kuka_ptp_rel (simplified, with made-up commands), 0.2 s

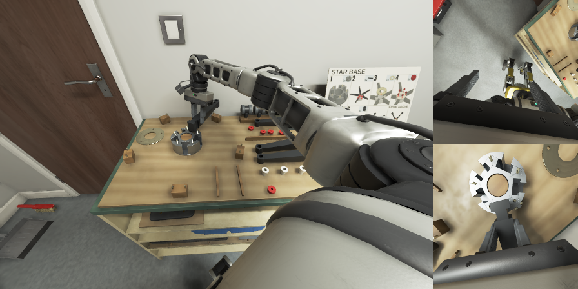R joints 84 35 -78 45 -90 94 -99, 579 -319 102, -6 16 -99, 95 32 0, 33. L joints 170 40 -124 90 -34 115 -136, 295 234 485, 0 0 -100, 0 -100 0, 110. Torso joints 371. Base. Head -38 43. Camera 105 -51 449, 58 -45 -68, -62 -79 0

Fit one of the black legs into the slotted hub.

R: PTP_REL {A1 -0.43, A2 0.06, A3 -0.04, A4 0.20, A5 -0.03, A6 -0.44, A7 0.07}
R: GRIP(22.7)
